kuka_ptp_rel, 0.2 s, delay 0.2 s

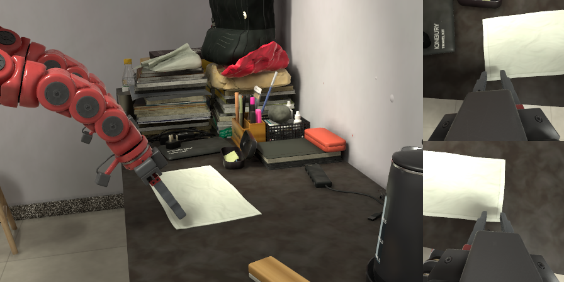R joints -13 -3 22 20 47 -14 -2, 509 -271 37, 50 6 -87, 13 -99 0, 30. L joints 10 -6 -26 21 -57 -13 6, 468 36 37, 49 7 -87, 13 -99 0, 30. Torso joints 868. Camera 415 -1273 474, 16 95 -28, 98 -18 -5

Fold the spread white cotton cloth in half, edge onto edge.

R: PTP_REL {A1 -0.66, A2 0.11, A3 -0.36, A4 -0.38, A5 -0.16, A6 0.26, A7 -0.54}
L: PTP_REL {A1 0.67, A2 0.08, A3 0.38, A4 -0.34, A5 -0.04, A6 0.21, A7 0.72}
